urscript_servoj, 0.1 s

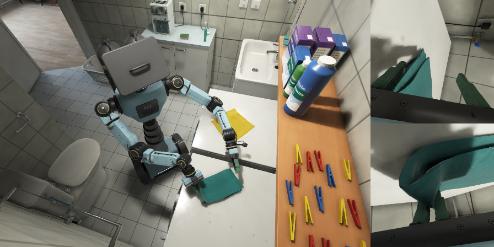R joints 55 -11 -46 59 -4 -67 46, 663 57 895, 79 5 -61, -6 100 1, 10. L joints 40 45 -33 88 48 -37 -94, 656 312 928, 87 -27 -40, 32 -31 90, 100. Torso joints 235. Camera 901 -129 1975, -53 26 -81, 47 88 -3
servoj([0.9523, -0.1915, -0.8008, 1.0314, -0.0734, -1.1652, 0.8089]) # right
rq_move(231) # right
servoj([0.6916, 0.7833, -0.5820, 1.5351, 0.8386, -0.6377, -1.6397]) # left
rq_move(23) # left
set_torso([0.235])

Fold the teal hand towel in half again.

servoj([0.9526, -0.1919, -0.8018, 1.0314, -0.0750, -1.1673, 0.8089]) # right
rq_move(243) # right
servoj([0.6849, 0.7433, -0.5702, 1.6455, 0.6055, -0.8461, -1.4466]) # left
